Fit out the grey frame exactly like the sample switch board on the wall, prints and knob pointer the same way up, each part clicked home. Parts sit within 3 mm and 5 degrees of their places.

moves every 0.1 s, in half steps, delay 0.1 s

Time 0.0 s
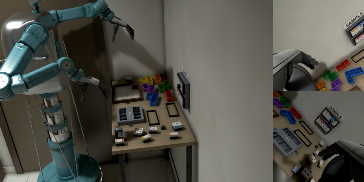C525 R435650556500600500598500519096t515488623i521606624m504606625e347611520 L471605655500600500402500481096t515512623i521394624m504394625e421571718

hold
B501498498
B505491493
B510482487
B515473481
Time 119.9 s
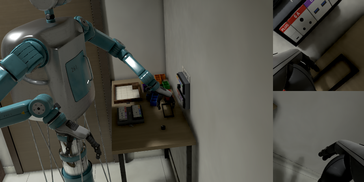C525 R440650449500600500598500478096t515488623i521606624m504606625e344611450 L528703613500600500400500496044t515494624i515413625m506457574e459620659

hold
L506504501502502500500
L513506501502504500500
L510508500500504500500
L502512502
L500514500
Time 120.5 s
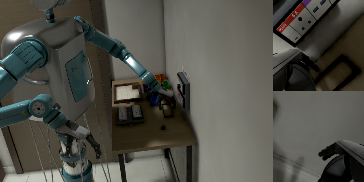C525 R440650449500600500598500478096t515488623i521606624m504606625e344611450 L530704613500600500400500498044t515494624i515413625m506457574e460621658

L500512500
hold
hold
Lt500496500i500503500
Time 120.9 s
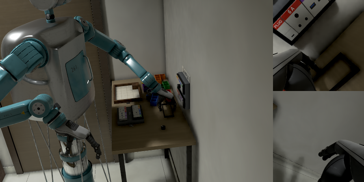C525 R440650449500600500598500478096t515488623i521606624m504606625e344611450 L530706613500600500400500498044t515494624i515413625m506457574e460621657

Lt500493500i500505500
hold
L498502500t500495500i500505500
Li500505500
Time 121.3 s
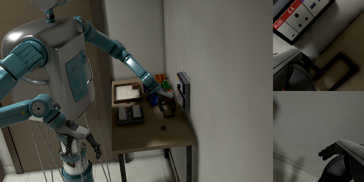C525 R440650449500600500598500478096t515488623i521606624m504606625e344611450 L530706613500600500400500498036t515488624i515416625m506457574e460621657

Lt500501500i500501500
Lt501497500i501505500m500500499
Lt501491500i501510500m500500497
L498498500t501487499i501514499
L494476499m500500497e502482516
L485448499t500486498i501514498m500500497
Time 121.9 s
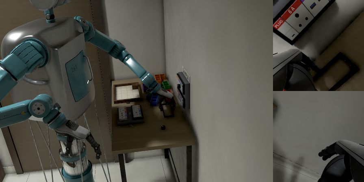C525 R440650449500600500598500478096t515488623i521606624m504606625e344611450 L529704613500600500400500498034t515487624i515418625m506457571e460620659

L465430500m500500497
L441430501m500500497
L420454501500498500500i501513499m500500497
L405480498
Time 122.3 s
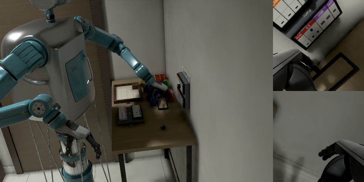C525 R440650449500600500598500478096t515488623i521606624m504606625e344611450 L517691613500600500400500498034t515487624i515419625m506457567e455613669

L398496492500496500500m500500497
L397500486e471498519
L397500480
L401500477500498502500t501487499i501514499m500499498
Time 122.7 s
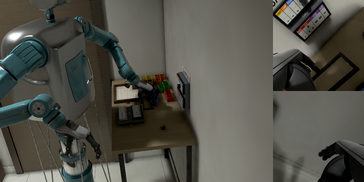C525 R440650449500600500598500478096t515488623i521606624m504606625e344611450 L495690611501600500400501496034t515486624i515418625m506457565e447613673

L400502475500496502500
L400502473
L401504471500498500500
L406510472500498500500e474534485
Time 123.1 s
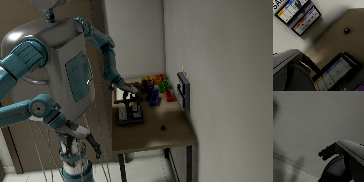C525 R440650449500600500598500478096t515488623i521606624m504606625e344611450 L473690605500600500400500494035t515487624i515419625m506456563e441618673

L434518480
L465524489500498500500
L487520497
L496508499
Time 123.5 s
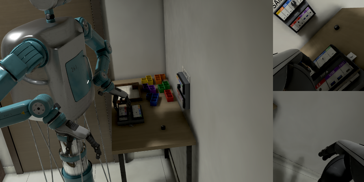C525 R440650449500600500598500478096t515488623i521606624m504606625e344611450 L463694602500600500400500492035t515487624i515419625m506456563e437623670

hold
hold
L500504500500500502500
L500508498
L502510498
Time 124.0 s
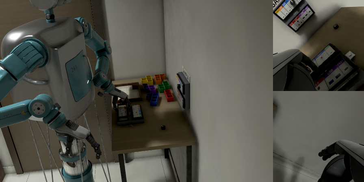C525 R440650449500600500598500478096t515488623i521606624m504606625e344611450 L463695602500600500400500492035t515487624i515419625m506456563e437624670

L500512498
L500516500
L500518500
L500512500
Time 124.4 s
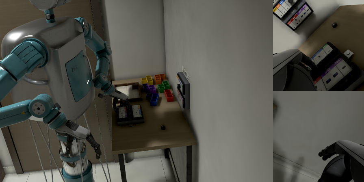C525 R440650449500600500598500478096t515488623i521606624m504606625e344611450 L463698602499600500400499492035t515487624i515419625m506456563e437625669

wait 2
Lt501489499i501510499
Lt500496500i500503500
Lt500501500i500499500
Lt500501500i500499500
Lt500502500i500498500
Lt500502500i500498500
Lt500503500i500498500
Lm500500501
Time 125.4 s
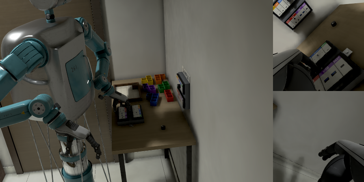C525 R440650449500600500598500478096t515488623i521606624m504606625e344611450 L463699602499600500400499492040t515491625i515415625m506456563e437625669

Lm500501505
L500490500m500500506
L502482500m500500506
L502486500m500500506
hold
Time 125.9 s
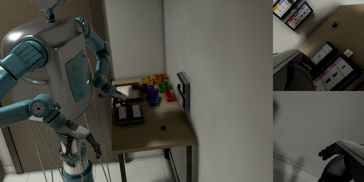C525 R440650449500600500598500478096t515488623i521606624m504606625e344611450 L464697602500600500400500492041t515492625i515415625m506456570e437624669

L500500500500500498500t500499500m500500503
Lm500500502
hold
Lt500499500i500503500
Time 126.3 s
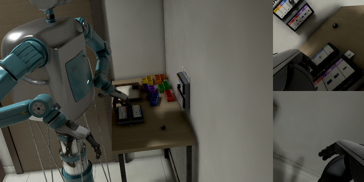C525 R440650449500600500598500478096t515488623i521606624m504606625e344611450 L464697602500600500400500492041t515491625i515415625m506456574e437624669

Lt500496500i500505500
hold
Lt500496500i500505500
Lt500497500i500504500
Lt500497500
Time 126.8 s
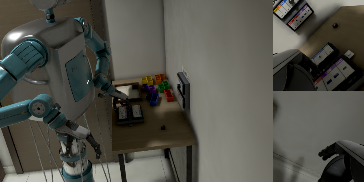C525 R440650449500600500598500478096t515488623i521606624m504606625e344611450 L464697602500600500400500492034t515487625i515421625m506456574e437624669

Lt500496500
Lt501497500i501504500
Lt500499500i500501500
L500502500t500499500
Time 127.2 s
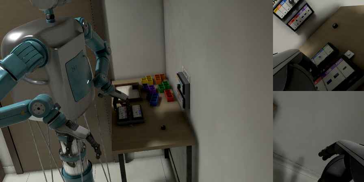C525 R440650449500600500598500478096t515488623i521606624m504606625e344611450 L464697602500600500400500492028t515484625i515425625m506456574e437624669

hold
L500502500i500499500
L500502500
L500502500
L500506500
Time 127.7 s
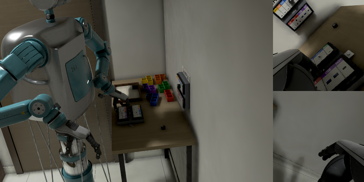C525 R440650449500600500598500478096t515488623i521606624m504606625e344611450 L464697602500600500400500492028t515483625i515424625m506456574e437625669

L498516500
L496526501
L497528503
Lt502500500
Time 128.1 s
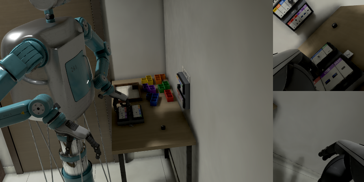C525 R439650448500600500598500478096t515488623i521606624m504606625e344611450 L463698601500600500400500492028t513483624i515423625m506456574e437625669

Lt503501501
Lt504501501
Lt503500501i500502500
Lt503495500i501507499m500500499
L497520505t502493500i501509499m500500497
L499506504t502495500i501506499m500500498
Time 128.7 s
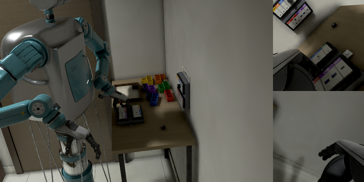C525 R440650448500600500598500478096t515488623i521606624m504606625e344611450 L464698601500600500400500492028t513483623i515424625m506456574e437625669

L499490504t502500501i500500501m500500501
L500488502t501504501i500496501
Li500495500
hold
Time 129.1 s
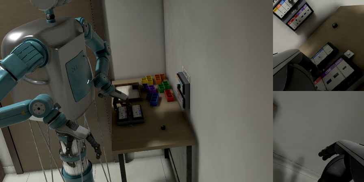C525 R440650449500600500598500478096t515488623i521606624m504606625e344611450 L464697602500600500400500492029t515484624i515423626m506456574e437624669

hold
L511476493500494500500t500496500i500503500
L523454485500488500500t501493500i500505501e520504489
L552460468500476500500t500494500e533524462
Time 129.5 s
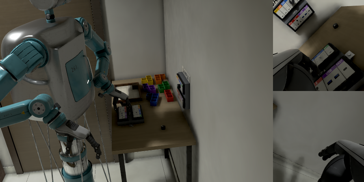C525 R440650449500600500598500478096t515488623i521606624m504606625e344611450 L465693601500600500401500489029t515484625i515422625m506456574e438625668

L579480452500466500500t500495500i500505500e540546430
L591492441500458500500t500498499e541554409
L593496438500456500500t500494499i500507499m500500499e543548398
L593500440500456500500t500499500i500502500m500500501e544538392
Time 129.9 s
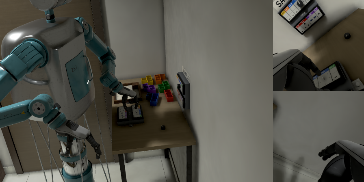C525 R440650449500600500598500478096t515488623i521606624m504606625e344611450 L482689590500600500407500463021t515478624i515428625m506456574e447635650

L593500440500456500500t500495499i500506499m500500499e543528388
L593500440500456500500t500501500i500499500m500500501e544516384
L593500440500456500500e543502382
L593502440500458498500e545486379
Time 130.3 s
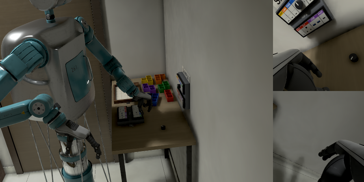C525 R440650449500600500598500478096t515488623i521606624m504606625e344611450 L502689577499600500424499435016t515475624i515431625m506457574e457639625

L588506444500464498500
L563514459500474498500
L536520478500482498500
L517516492
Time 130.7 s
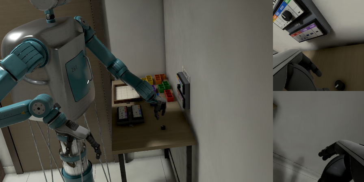C525 R440650448500600500598500478096t515488623i521606624m504606625e344611450 L518691566499600500442499418018t515476624i515430625m506456575e463634605

hold
L500502500
hold
hold
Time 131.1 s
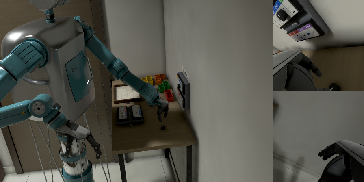C525 R440650449500600500598500478096t515488623i521606624m504606625e344611450 L519692566500600500444500417018t515476624i515430625m506456575e463634604

hold
L500536500500502500500
L498570500500504500500
L498562498
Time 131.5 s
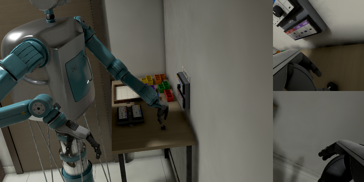C525 R440650449500600500598500478096t515488623i521606624m504606625e344611450 L519700566500600500443500418018t515476624i515430625m506456575e462634602

L500538500500502500500
L500522500
L500514500
hold
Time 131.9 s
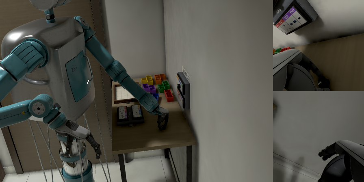C525 R440650449500600500598500478096t515488623i521606624m504606625e344611450 L519706566500600500442500419018t515476624i515430625m506456575e461634599

hold
Lt500498500i500502500
Lt500496500i500504500
hold
Lt500497500i500504500
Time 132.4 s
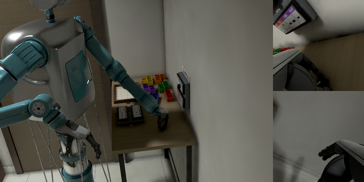C525 R440650449500600500598500478096t515488623i521606624m504606625e344611450 L519706566500600500442500419013t515473624i516433625m506456575e461634599

Lt500497500i500504500
Li500504500
Lt500497500i500505500
Lt500499500i500503499
Lt500495499i501506498m500500498
Lt500491498i501509497m500500497
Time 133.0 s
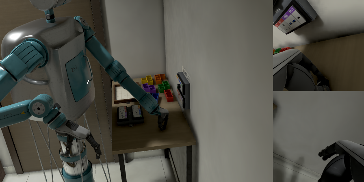C525 R440650449500600500598500478096t515488623i521606624m504606625e344611450 L519706566500600500442500419011t515472624i515436625m506456575e461634599

L500496500m500500497
L500464500t501490498i501509498m500500497
L500434502500504500500t501491498i501508498m500500497
L502436516500528500500t501493498i501507498m500500497e511504569
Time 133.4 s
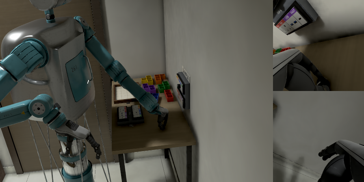C525 R440650449500600500598500478096t515488623i521606624m504606625e344611450 L519701566500600500442500419009t515471624i515436625m507456571e462635603

L501456531500554500500t501492498i501508498m500500497e508504601
L493476544500570500500t501491498i502509498m500500497e501500623
L488486550500576500500t501490497m500500497e495492632
L481494551500578500500m500500497e490480631
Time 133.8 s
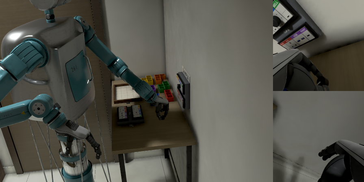C525 R440650449500600500598500478096t515488623i521606624m504606625e344611450 L519692573500600500414500449009t515471624i516436625m507456567e462634628

L476498548500578502500m500500497
L469500546500578502500
L464502541500578500500
L461500535498578500500i501510497m500499499
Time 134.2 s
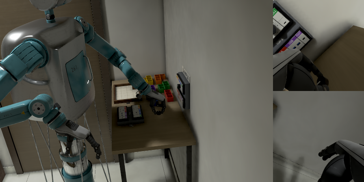C525 R440650449500600500598500478096t515488623i521606624m504606625e344611450 L512692583500600501400500505009t516470624i516436626m507456564e458626653

L458500532498580502500e493434579
L455500528500580502500e500432566
L453500527500578500500e503434551
L450500525498578502500
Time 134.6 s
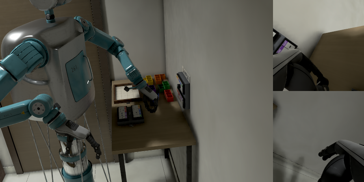C525 R440650449500600500598500478096t515488623i521606624m504606625e344611450 L503692590500600501420500561009t516470624i516436625m507455563e457612667

L448500524498578502500
L447502522500572502500
L449502518500564502500
L454502516500556502500
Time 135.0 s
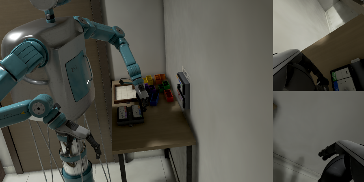C525 R440650449500600500598500478096t515488623i521606624m504606625e344611450 L491692595500600501464500593009t516470624i516436625m507455563e462600671

L462504515500546500500
L473506508500532500500
Lt501494499i500506498
Lt501497499i500504499m500500501
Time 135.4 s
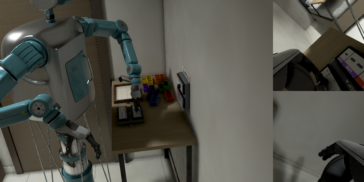C525 R440650449500600500598500478096t515488623i521606624m504606625e344611450 L483692597501600500492500600009t516470624i516436625m507455563e466595670

L500500500m500500502
Lt500496499i500504499m500501503
hold
L502502500500504502500
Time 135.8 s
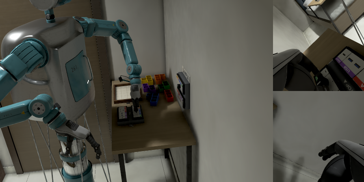C525 R440650449500600500598500478096t515488623i521606624m504606625e344611450 L483692597500600500492500600010t516471624i515436625m507456565e466595670

L502506502504508501500
L502508500504510501500
L500508500
L500510500
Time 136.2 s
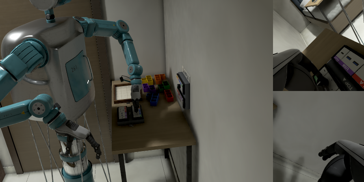C525 R440650449500600500598500478096t515488623i521606624m504606625e344611450 L484694597499600502498498600010t516471624i515436625m507456566e467595668

L500512500
L500510500
L500506500
hold
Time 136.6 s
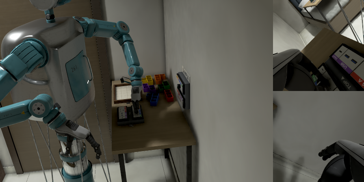C525 R440650449500600500598500478096t515488623i521606624m504606625e344611450 L484696598499600502498498600010t516471624i515436625m507456566e467597667

hold
Lt500497499i501503499m500500501
Lt500499500i500501500
Lt500501500i500499500m500500499
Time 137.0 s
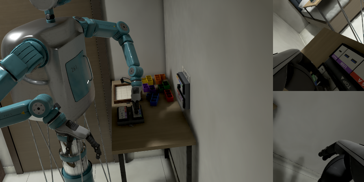C525 R440650449500600500598500478096t515488623i521606624m504606625e344611450 L484696598499600502498498600010t516471624i515436625m507456566e467597667

Lt500501500i500499500m500500499
Lt500502500i500498500
Lt500502500i500497500
Lt500503500i500497500
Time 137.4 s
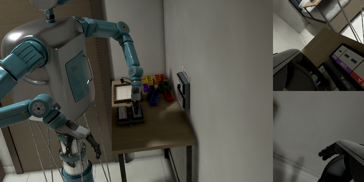C525 R440650449500600500598500478096t515488623i521606624m504606625e344611450 L484696598499600502498498600014t516473624i515433625m507456565e467597667

Li500497500m500500504
Lt500502500m500500506
Lm499500506
Li500499500m499500502
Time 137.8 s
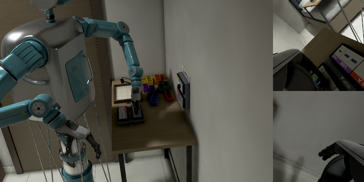C525 R440650449500600500598500478096t515488623i521606624m504606625e344611450 L484696598499600502498498600017t515476624i515430625m507457571e467597667

Lm500500502
Lm500500502
hold
Lm500500502
L500498500
L500482502502500500500
L499466506
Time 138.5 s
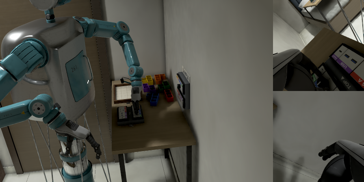C525 R440650449500600500598500478096t515488623i521606624m504606625e344611450 L484694598500600503498497600018t515476624i515429625m506457574e467596668

L498472519504500499500
L497490533506500501500e489482517
L500504527e495490507
L500510510
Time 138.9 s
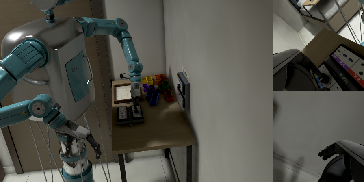C525 R440650449500600500598500478096t515488623i521606624m504606625e344611450 L483691603500600506498494600018t515476624i515429625m506457574e465592671

L501514504
L501518504
L499520506
L499516506502500500500
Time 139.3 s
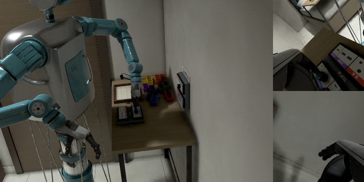C525 R439650448500600500598500478096t515488623i521606624m504606625e344611450 L483692602500600505498495600017t515476624i516431625m506457574e465593671

L499504506i499498501
L501492504
L500490502
hold
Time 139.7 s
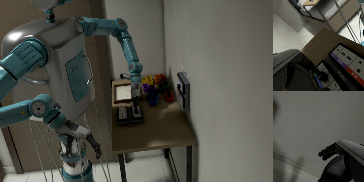C525 R440650449500600500598500478096t515488623i521606624m504606625e344611450 L483691603500600505498495600018t515476624i515429626m506457574e465592671

L500500500
Li500501500
L502498498t499503501i500499500
L508482488500504500500t499509501i500493500
